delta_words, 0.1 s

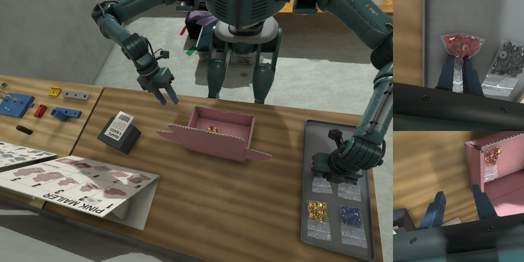R -188 556 388, 23 93 -29, 93 -30 -22, 44. L 311 684 134, 1 100 -2, 96 -1 -30, 14. Base. Camera 702, -14 90 42, 99 16 0

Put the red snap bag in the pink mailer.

R right 0 tipaway 0 L right 1 down 4 tipaway 0 close 8 B500500500
